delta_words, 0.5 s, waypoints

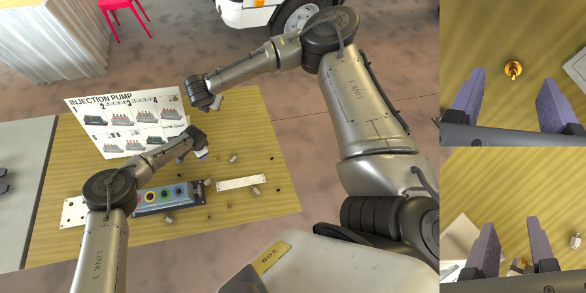R -26 524 403, 21 87 44, 91 0 -42, 33. L -98 737 270, 0 100 0, -56 0 83, 59. Base. Camera 791, 0 93 38, 100 0 0

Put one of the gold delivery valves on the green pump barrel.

R right 0 L down 32 away 1 tipaway 0 close 40 B500500500
